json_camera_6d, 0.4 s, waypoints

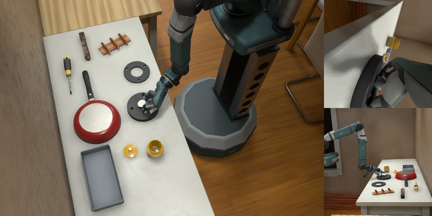R -91 -12 1472, -87 28 41, 3 85 -52, 20, tips 17 23 106, 17 70 108, 6 45 63. Base. Camera 1293, 2 -50 -87
{"arm": {"position": [-0.091, -0.012, 1.472], "rotation": [0.497, 0.438, 0.749, 0.028, 0.855, -0.518], "gripper": 0.020, "thumb": [0.017, 0.023, 0.106], "index": [0.017, 0.070, 0.108], "middle": [0.006, 0.045, 0.063]}, "base": [0.000, 0.000, 0.000]}

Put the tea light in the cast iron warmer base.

{"arm": {"position": [-0.091, -0.011, 1.473], "rotation": [0.497, 0.439, 0.749, 0.028, 0.854, -0.519], "gripper": 0.023, "thumb": [0.017, 0.019, 0.107], "index": [0.017, 0.073, 0.108], "middle": [0.006, 0.045, 0.063]}, "base": [0.000, 0.000, 0.000]}
